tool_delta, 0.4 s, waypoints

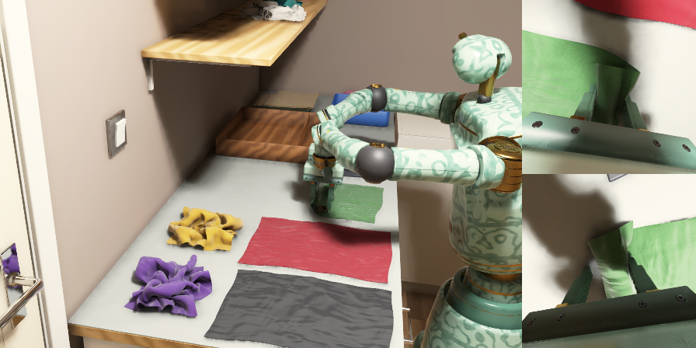R 223 722 1638, -1 100 0, 97 1 -24, 58. L 199 724 1494, 0 100 0, -97 0 23, 37. Base. Camera 740, 1 39 92, 100 -3 0

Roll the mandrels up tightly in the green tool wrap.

R500494500500500500495 L500510500500500500499 B500500500
